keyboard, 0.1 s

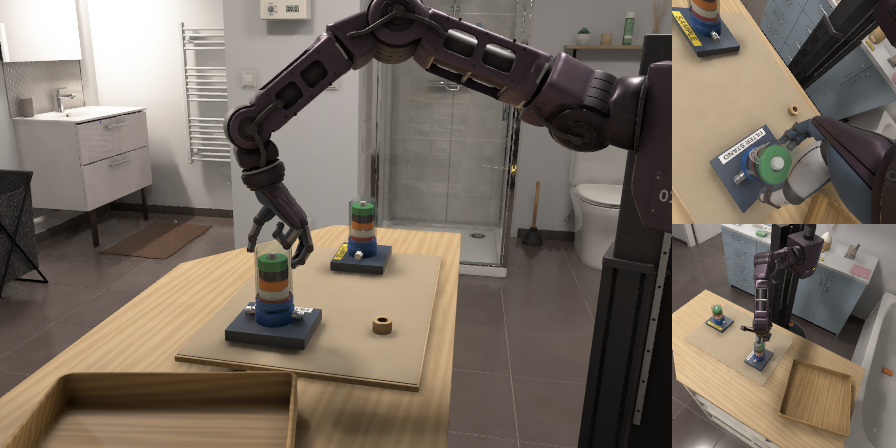R -97 313 875, -34 94 -1, 94 34 4, 57, tips 13 4 104, 21 74 105, 5 74 105, -8 35 48, -18 35 43. Base. Camera 1282, 0 29 96, 100 0 0

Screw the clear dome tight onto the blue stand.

> e11 x15
